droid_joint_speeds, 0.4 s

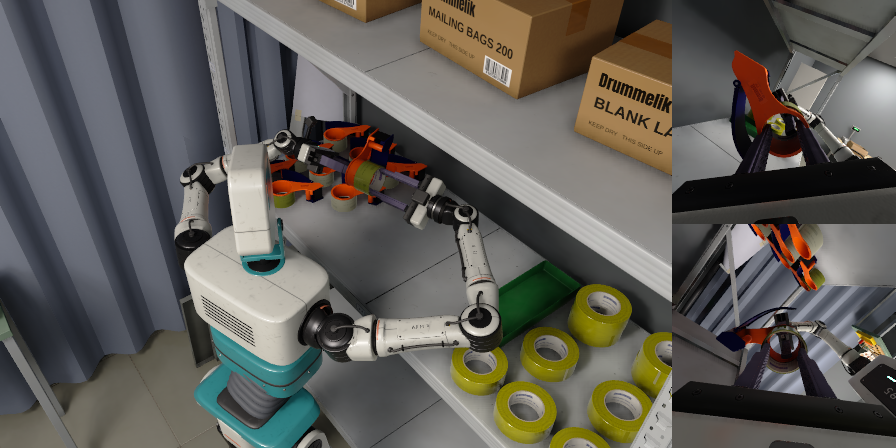R joints 112 60 -98 100 6 50 -114, 452 -64 282, 0 100 0, -82 0 -57, 51. L joints 85 49 -63 102 -26 43 -19, 452 0 282, 1 -100 -1, -81 -1 58, 44. Torso joints 389. Base. Camera -643 -811 1301, 58 48 -66, 61 -79 -3

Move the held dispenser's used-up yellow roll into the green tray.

[0.00, 0.01, 0.00, -0.01, 0.00, 0.02, 0.00, 0.47, 0.00, 0.00, 0.00, 0.00, 0.00, 0.00, 0.00, 0.55, 0.000, 0.000, 0.000, 0.000]
